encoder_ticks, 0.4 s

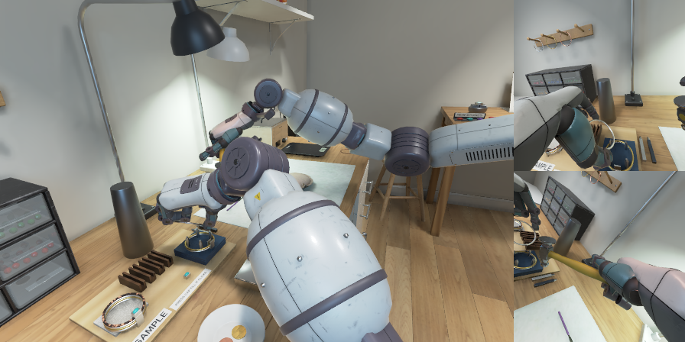R joints 103 13 -31 63 41 -74 -7, 1044 -92 138, 14 1 -99, 86 49 13, 0, tips 83 119 97, 33 54 71, 7 54 66. L joints 87 28 -33 94 19 -76 65, 971 182 114, 38 -29 -88, -86 -46 -22, 44, tips 22 -14 154, 22 -103 155, 9 -55 83. Torso joints 271. Base. Camera 601 559 426, 42 -82 -38, -90 -44 -6
3220,2201,1693,2762,2514,1208,1965,0,83,119,97,33,54,71,7,54,66,3035,2366,1677,3116,2263,1183,2787,44,22,-14,154,22,-103,155,9,-55,83,271,0,0,2048

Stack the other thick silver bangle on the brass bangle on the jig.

3221,2200,1694,2761,2516,1207,1965,0,84,118,98,33,56,70,7,56,66,2965,2340,1747,3131,2268,1266,2907,29,22,-19,154,22,-99,155,9,-55,83,271,0,0,2048
